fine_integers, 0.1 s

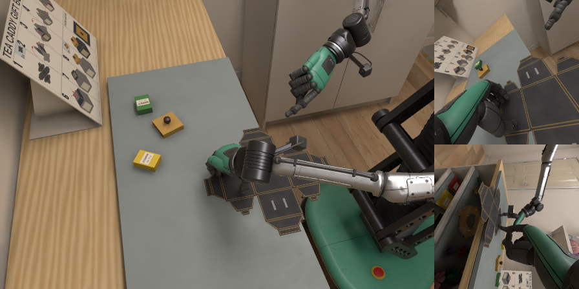R 388 -160 109, 73 -25 -63, 43 89 14, 0, tips 32 78 95, 29 110 122, 5 40 64, -10 38 59, -22 38 54. L 568 1 38, -1 0 -100, -22 97 1, 48, tips 15 -15 125, 21 -78 125, 4 -78 125, -12 -79 122, -27 -81 109. Base. Camera 715 456 742, -14 -62 -77, -97 25 -2
38787,-15982,10947,5789,21842,-802,0,3240,7837,9457,2852,11017,12167,529,4002,6410,-971,3761,5868,-2213,3774,5439,56841,128,3811,3528,-31147,-74,4786,1528,-1529,12455,2072,-7819,12506,408,-7811,12500,-1244,-7876,12164,-2717,-8071,10931,0,0,0

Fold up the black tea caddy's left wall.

38749,-16034,10891,5773,21662,-891,0,3319,7902,9393,2849,11014,12170,527,4058,6341,-985,3755,5827,-2199,3776,5429,56886,159,3681,3521,-31171,22,4818,1548,-1586,12458,2117,-7786,12550,411,-7811,12524,-1242,-7891,12166,-2706,-8071,10932,13,-3,1
